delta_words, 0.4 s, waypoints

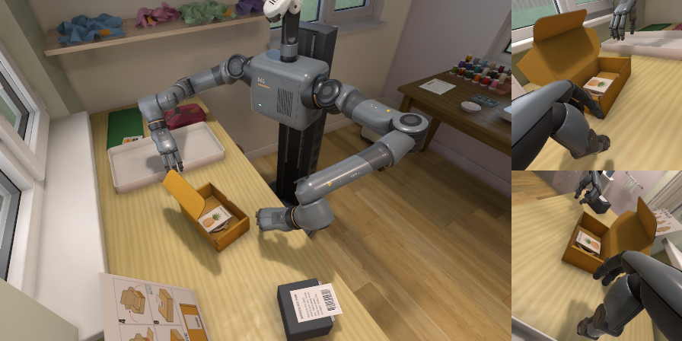R -324 663 756, 1 100 -2, 45 -2 -89, 70, tips 17 4 124, 28 90 125, 6 90 124, -16 90 121. L 28 704 508, -7 90 42, 100 8 1, 15, tips 17 -24 124, 25 -69 125, 6 -44 75, -13 -40 67. Base. Camera 783, -1 69 73, 100 2 0

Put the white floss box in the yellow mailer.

R left 109 down 3 away 91 tipnear 2 cw 5 tipright 1 close 1t500500500i500500500m500500500r500500500 L right 0 tipaway 0 open 1t499500500i500500500m500500500r500500500 B500500500
